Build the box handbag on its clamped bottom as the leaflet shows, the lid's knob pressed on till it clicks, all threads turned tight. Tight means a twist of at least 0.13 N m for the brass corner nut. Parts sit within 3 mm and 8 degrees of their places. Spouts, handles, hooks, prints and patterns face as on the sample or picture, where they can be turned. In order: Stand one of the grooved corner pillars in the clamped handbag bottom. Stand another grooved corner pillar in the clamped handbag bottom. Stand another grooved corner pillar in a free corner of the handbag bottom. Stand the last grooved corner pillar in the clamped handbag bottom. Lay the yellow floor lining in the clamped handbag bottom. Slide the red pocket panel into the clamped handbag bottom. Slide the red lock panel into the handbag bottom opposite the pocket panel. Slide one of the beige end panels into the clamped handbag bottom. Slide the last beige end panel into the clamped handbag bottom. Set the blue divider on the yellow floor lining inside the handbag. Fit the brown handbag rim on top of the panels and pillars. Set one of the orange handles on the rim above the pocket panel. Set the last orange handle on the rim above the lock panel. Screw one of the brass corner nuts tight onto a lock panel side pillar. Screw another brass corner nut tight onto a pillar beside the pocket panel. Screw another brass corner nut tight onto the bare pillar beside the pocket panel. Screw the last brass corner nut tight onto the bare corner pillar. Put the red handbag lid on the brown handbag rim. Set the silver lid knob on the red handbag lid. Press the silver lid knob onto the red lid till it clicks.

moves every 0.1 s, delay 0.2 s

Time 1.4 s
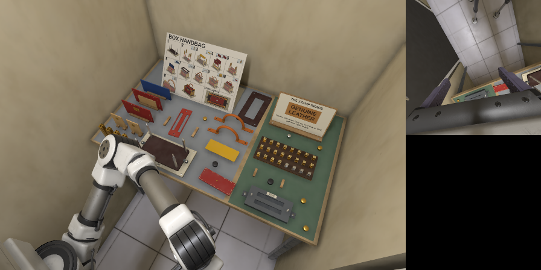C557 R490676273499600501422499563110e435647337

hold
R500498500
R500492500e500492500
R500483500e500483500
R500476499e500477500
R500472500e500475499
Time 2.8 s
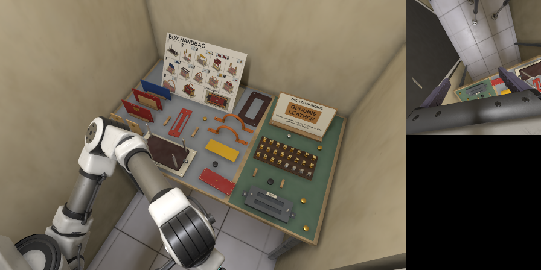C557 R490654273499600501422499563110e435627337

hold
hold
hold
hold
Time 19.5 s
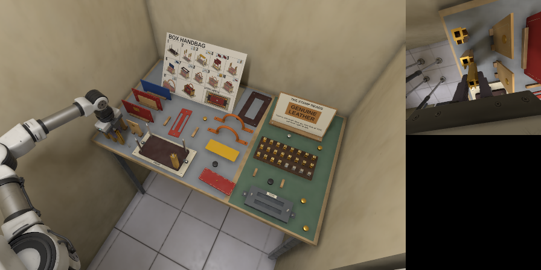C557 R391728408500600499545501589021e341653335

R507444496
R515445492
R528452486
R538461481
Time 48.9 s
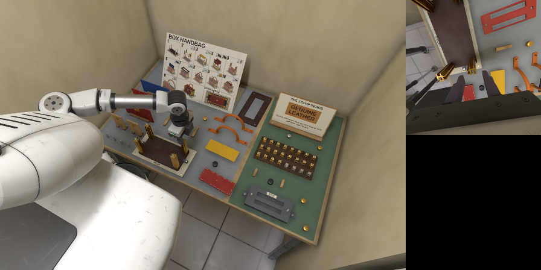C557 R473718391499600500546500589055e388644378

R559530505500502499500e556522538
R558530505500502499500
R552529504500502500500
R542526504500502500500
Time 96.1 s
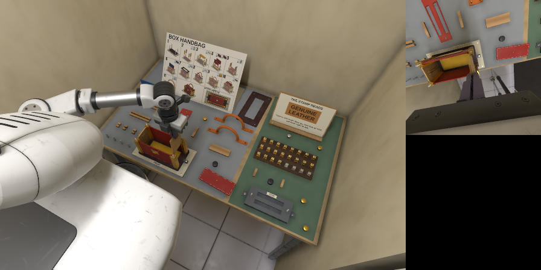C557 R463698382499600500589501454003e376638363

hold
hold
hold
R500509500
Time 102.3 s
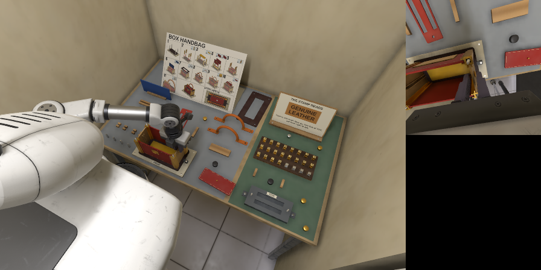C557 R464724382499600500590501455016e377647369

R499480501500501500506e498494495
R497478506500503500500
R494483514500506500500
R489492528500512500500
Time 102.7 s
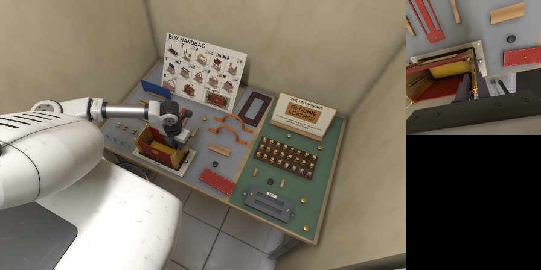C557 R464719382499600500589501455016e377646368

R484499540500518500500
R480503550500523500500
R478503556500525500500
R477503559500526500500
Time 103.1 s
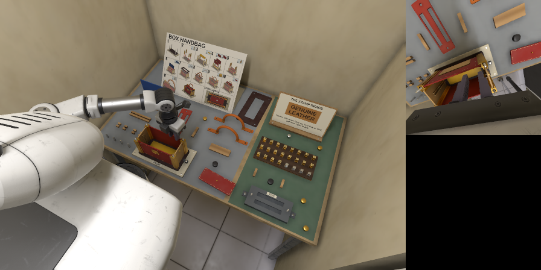C557 R458716398499600499576500435022e374648366

R477503559501527500500
R477503558501527500500
R477502558501527501500
R477503559501527501500
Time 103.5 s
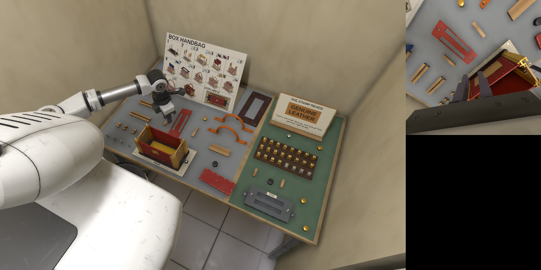C557 R450717419500600499551499414022e375652368

R478503559501527500500
R477503559501527500500
R477503558501527500500
R478503558501526501500
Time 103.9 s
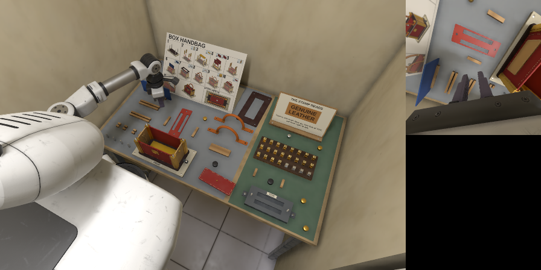C557 R440718446500600499511499401022e382657377

R478503558501526501500
R479503556501525500500
R481503551501523500500
R485504542501519501500
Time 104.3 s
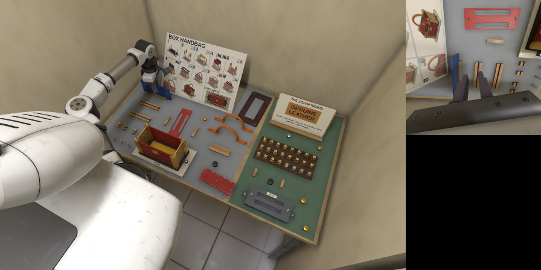C557 R431719469500600499475499403022e395660387

R489506531501514501500
R494511518501509501500
R497513509
R499510503
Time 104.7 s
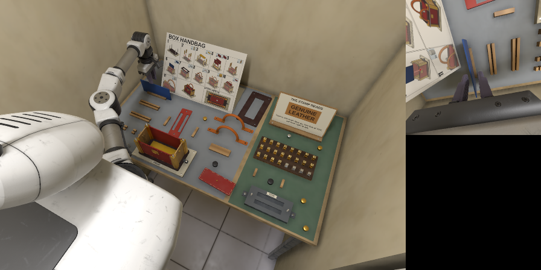C557 R426721481500600499456499410022e407663393

hold
hold
hold
hold
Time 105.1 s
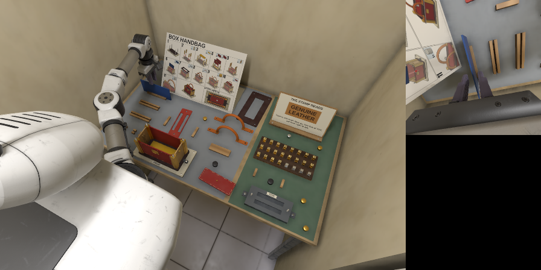C557 R426725483499600500454499411022e410665394

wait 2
R501509501
R501519502
R501524502
R500520501
R500512500
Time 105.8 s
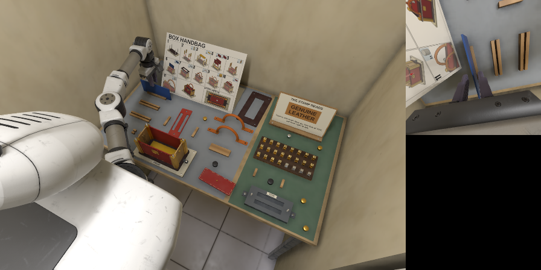C557 R426731483499600500454499411022e411668395

hold
R500500500
R500499500500499499478
hold
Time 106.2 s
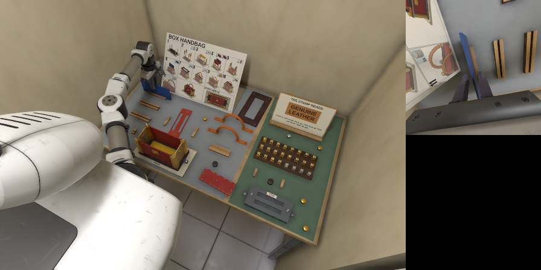C557 R426734483499600500454499411022e411669395

hold
hold
hold
hold
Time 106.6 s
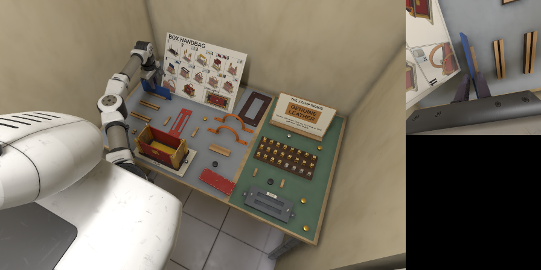C557 R426734483500600500455500411004e411669395

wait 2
R500489500
R501478499
R502470493
R503472485
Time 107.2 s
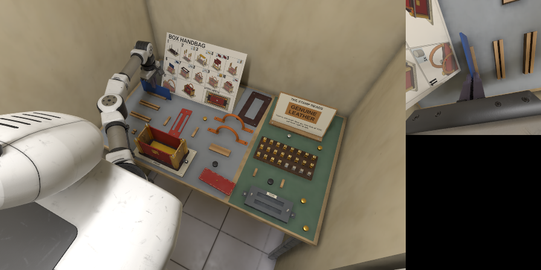C557 R426731483500600500455500411003e411667395

R506474469
R510477454
R512478444
R513478441
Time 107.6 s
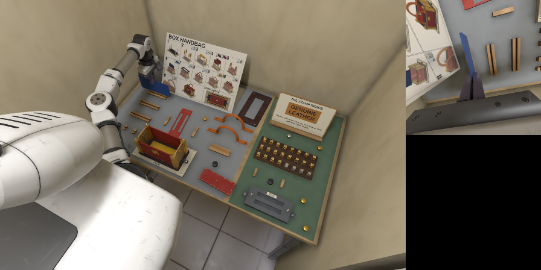C557 R427721477499600500455500411003e402662391

R513479440
R513478440
R513478440
R513477440e476490471
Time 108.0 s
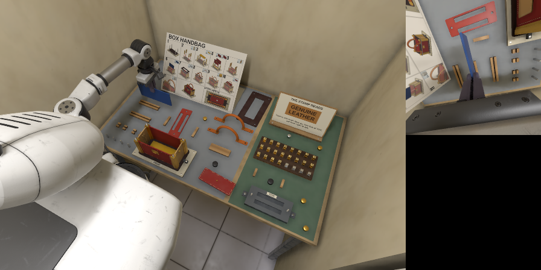C557 R432712454499600501455500411003e384655377

R513478440e479490472
R513478440
R513478440
R513478440
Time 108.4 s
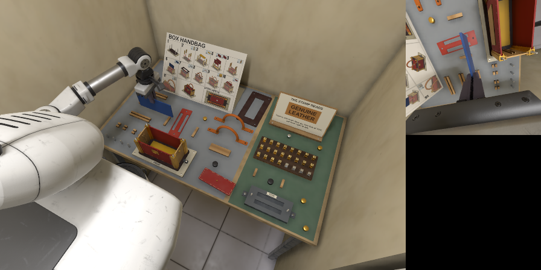C557 R437702426499600500455500411003e371649363

R513481443
R512486449
R509500461
R506513473
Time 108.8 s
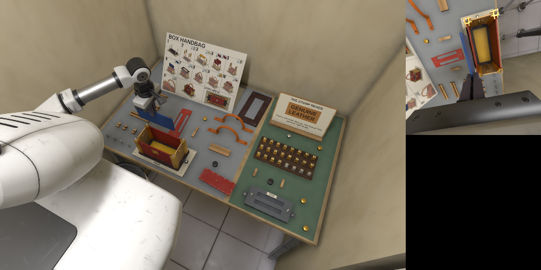C557 R442694402499600500455500411003e366643352

R504520485499501499500
R502519494
R501512499
R500504500
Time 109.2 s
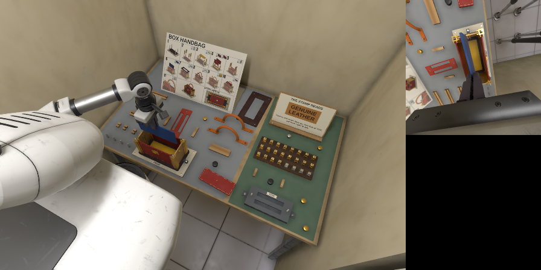C557 R444699392500600500455500411003e364646350

hold
hold
hold
hold
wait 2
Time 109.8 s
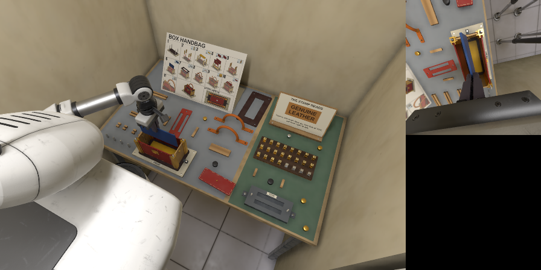C557 R444701392500600499454500411003e364647350

R499503500500499500500
R498507499
R498510499
R499512500
R500512500
R500511500500500501500
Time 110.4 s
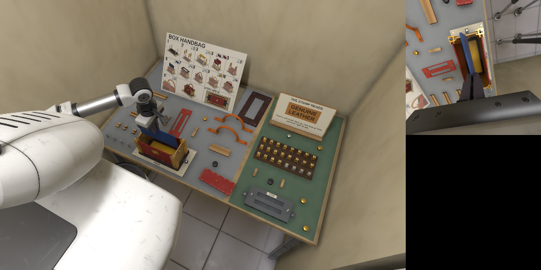C557 R443704392500600499455500411003e364648350

R500507500
hold
hold
hold
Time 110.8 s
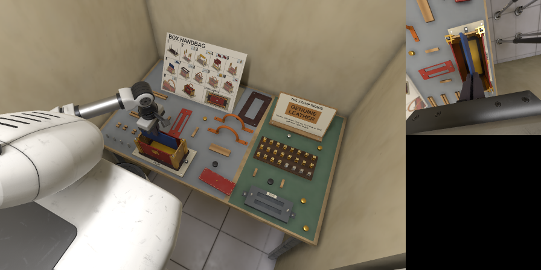C557 R443708392499600499455499411003e364650351

R500510500
R500522500
R500532500
R500535500
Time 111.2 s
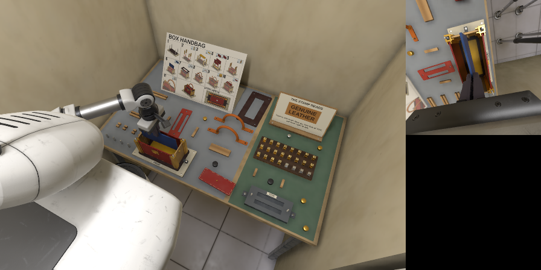C557 R443712392499600499455499411003e364652351

R500531500
R500524500
R500516500
R500510500
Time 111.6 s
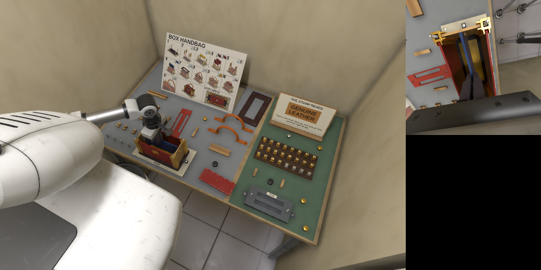C557 R443725392499600499455499411003e363657352

R500505500
hold
hold
R500500500500500500513
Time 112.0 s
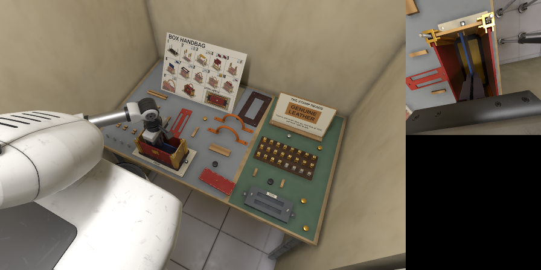C557 R443728392500600499455499411003e363659353

hold
hold
hold
hold
hold
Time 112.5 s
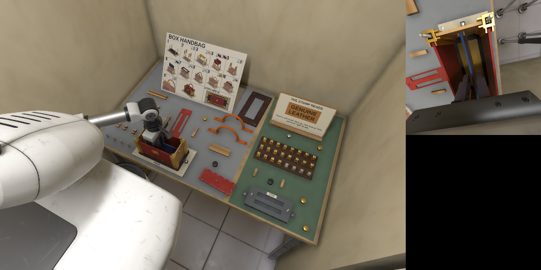C557 R443728392500600499455499411016e363659353

hold
hold
R500488500
R501476500500499500531
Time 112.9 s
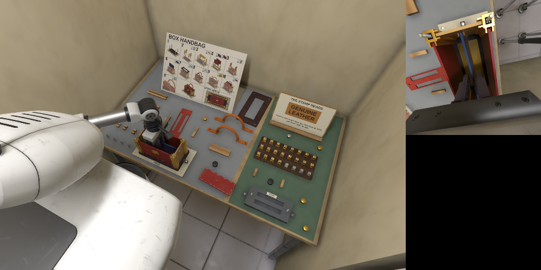C557 R443728392500600499455499411016e363659353

R505465502500498500500
R513464505500495500500
R528475512500490500500
R541490519499484500500
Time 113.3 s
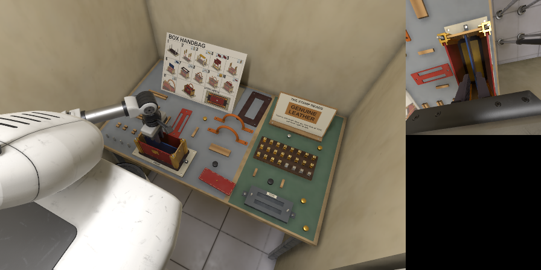C557 R445717392500600500457499410016e364654352

R552502524499480500500
R558508526500478500500
R561509526501478500500
R561510526500478500500
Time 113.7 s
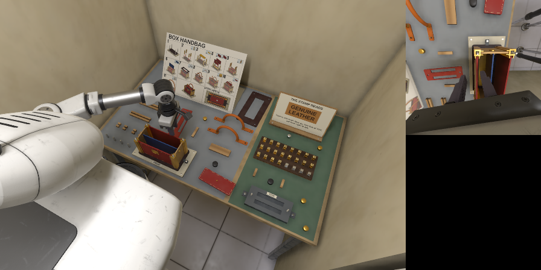C557 R465714401499600499483499401046e381649373

R560510527500477500500
R560510527501477499500
R561510527501477499500
R561510527501477500500
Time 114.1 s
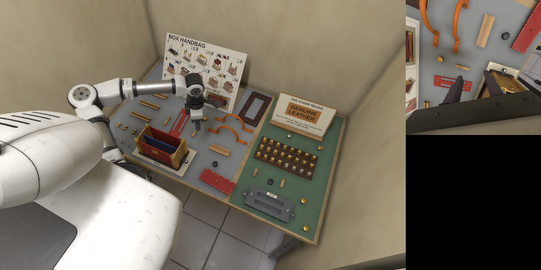C557 R490718412499600499515499401047e404649390

R561510528500477500500
R560510528501477500500
R559511528501477500500
R560510527501477500500
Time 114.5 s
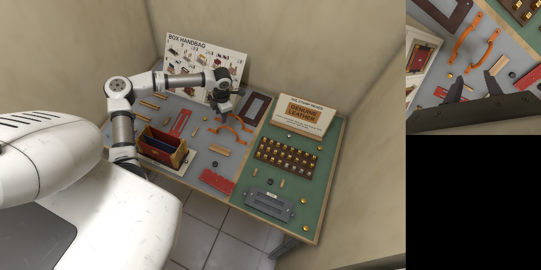C557 R512721421499600498542499409047e423651397

R560511528501477500500
R559511528501477499500
R557515527501478499500
R552521524501480500500
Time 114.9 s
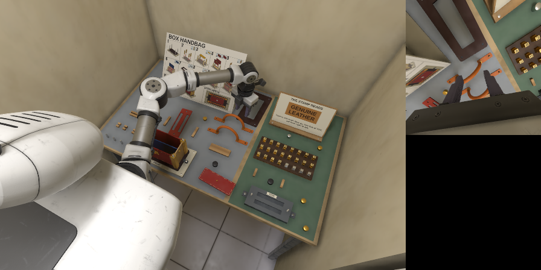C557 R537725432499600499569500428047e451656399

R538531518501485500500
R523539512501491500500
R510536508501496500500
R504526504
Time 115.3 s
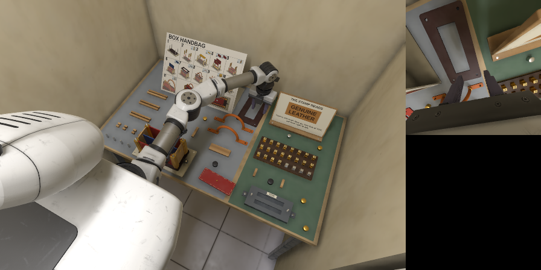C557 R556735439499600499585500447047e479665393

R500514502
hold
hold
hold
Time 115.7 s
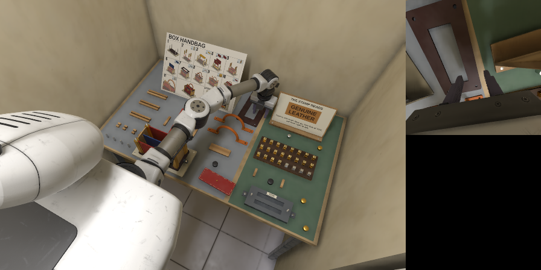C557 R558744441499600499586500449047e486672389

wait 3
R499510501500499500500
R498519501
R498520500
R499513501
